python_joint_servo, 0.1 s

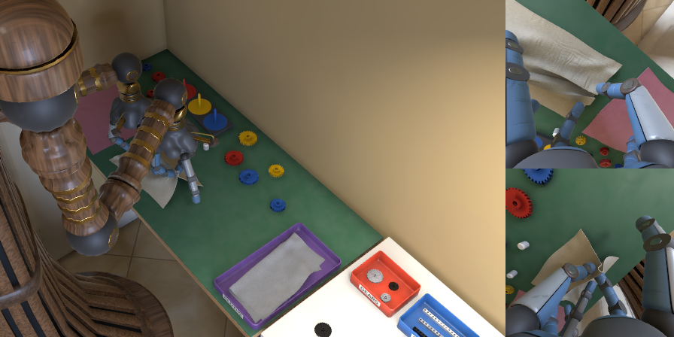R joints -76 2 30 99 -2 -101 -138, 401 103 862, 1 -1 -100, -100 -8 -1, 0, tips 0 2 176, 115 0 177, 0 21 176, -116 0 177. L joints 2 -26 5 118 2 -93 -1, 335 286 823, -1 0 -100, -100 -9 1, 40, tips 0 30 179, 144 0 159, 0 -30 179, -144 0 160. Torso joints 575. Base. Camera 47 -1104 2297, 29 59 -75, 91 -41 3
right.servo_j([-1.330, 0.034, 0.516, 1.733, -0.030, -1.759, -2.413])
right.gripper.move(0.000)
right.move_thumb(0.000, 0.002, 0.176)
right.move_index(0.115, 0.000, 0.177)
right.move_middle(0.000, 0.021, 0.176)
right.move_ring(-0.116, 0.000, 0.177)
left.servo_j([0.031, -0.447, 0.089, 2.055, 0.041, -1.616, -0.024])
left.gripper.move(0.040)
left.move_thumb(0.000, 0.030, 0.179)
left.move_index(0.144, 0.000, 0.159)
left.move_middle(0.000, -0.030, 0.179)
left.move_ring(-0.144, 0.000, 0.160)
torso.move(0.575)
base.move(0.000, 0.000, 0.000)

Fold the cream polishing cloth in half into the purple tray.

right.servo_j([-1.325, 0.039, 0.514, 1.751, -0.032, -1.783, -2.418])
right.move_thumb(0.000, 0.008, 0.171)
right.move_index(0.116, 0.000, 0.177)
right.move_middle(0.000, 0.008, 0.170)
left.servo_j([0.024, -0.453, 0.090, 2.072, 0.035, -1.619, -0.036])
left.move_index(0.147, 0.000, 0.157)
left.move_ring(-0.147, 0.000, 0.156)
